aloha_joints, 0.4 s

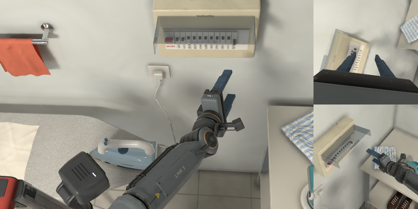R joints -62 -4 124 -52 -13 -58, 276 593 1366, 28 89 -37, 15 -42 -89, 75. Torso joints 741. Camera 247 -99 2463, -14 49 -86, 99 10 -11
[-1.082, -0.065, 2.160, -0.905, -0.219, -1.020, 0.58, 0.741]

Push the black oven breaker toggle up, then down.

[-0.988, 0.155, 2.073, -0.858, -0.655, -1.003, 0.58, 0.741]
